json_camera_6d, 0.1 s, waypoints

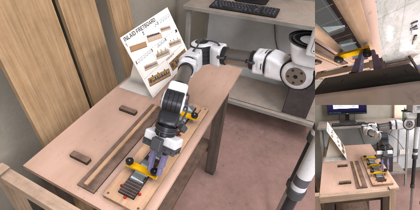R -8 200 857, -24 94 23, 84 32 -44, 24. Base. Camera 753, -2 -79 -62
{"arm": {"position": [-0.008, 0.200, 0.857], "rotation": [0.494, -0.089, 0.865, 0.836, 0.324, -0.444], "gripper": 0.024}, "base": [0.000, 0.000, 0.000]}

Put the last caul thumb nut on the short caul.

{"arm": {"position": [-0.008, 0.201, 0.857], "rotation": [0.494, -0.090, 0.865, 0.835, 0.325, -0.444], "gripper": 0.034}, "base": [0.000, 0.000, 0.000]}
